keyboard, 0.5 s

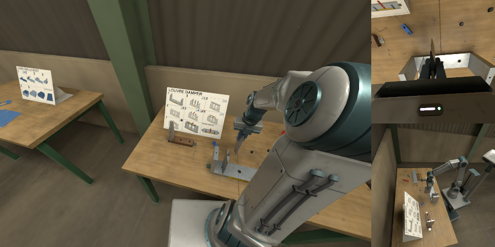R 281 490 400, 0 100 0, 97 0 -26, 11. Base. Camera 680, 0 69 72, 100 0 0

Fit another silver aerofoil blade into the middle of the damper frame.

> d10 f27 s83 x11
